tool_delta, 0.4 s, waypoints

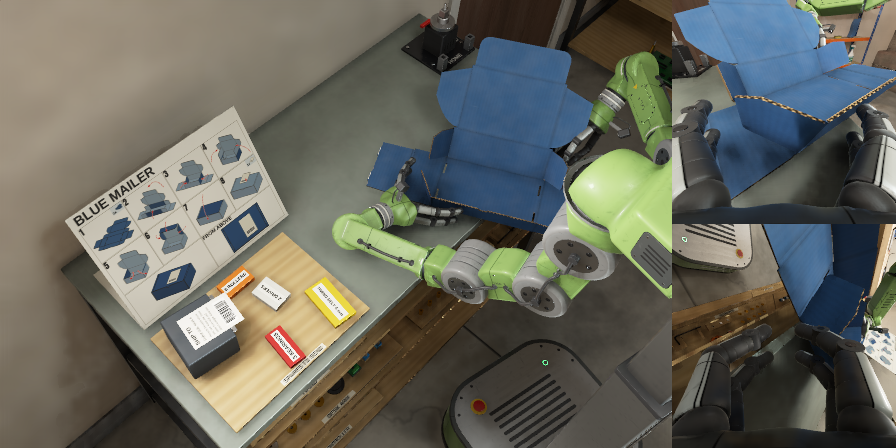R 560 1299 1070, -59 65 -48, -54 -76 -36, 25, tips 18 -21 146, 18 20 146, -18 21 147, -18 -21 147. L 231 1298 964, 79 17 58, 58 5 -81, 126, tips 18 86 140, 18 -85 140, -18 -85 140, -18 85 140. Base. Camera 1338, 0 83 55, 100 0 0

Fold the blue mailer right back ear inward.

R446530537499501500501t500501500i500501500m500500499r500500500 L499498500500500500500t501503496i500498498m500498499r500502499 B500500500
